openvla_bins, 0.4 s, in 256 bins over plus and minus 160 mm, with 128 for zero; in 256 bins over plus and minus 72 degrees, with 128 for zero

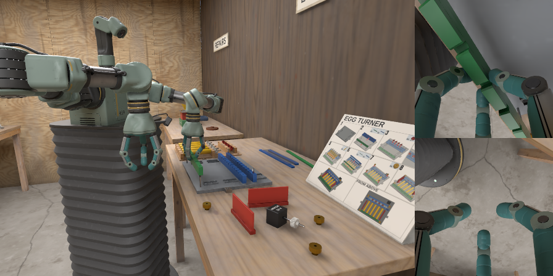R -185 75 740, 2 98 20, 15 20 -97, 37, tips 0 -26 146, 23 13 147, -23 13 147. L -66 76 1090, -4 98 20, 97 -1 24, 21, tips 0 15 147, 17 -11 148, -17 -11 148. Base. Camera 387, -2 -98 -21

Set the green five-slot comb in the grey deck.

128 128 128 128 128 128 65 128 128 128 128 128 128 128 128 128 128 130 129 128 128 128 12 128 128 128 128 128 128 128 128 128 128 128 128
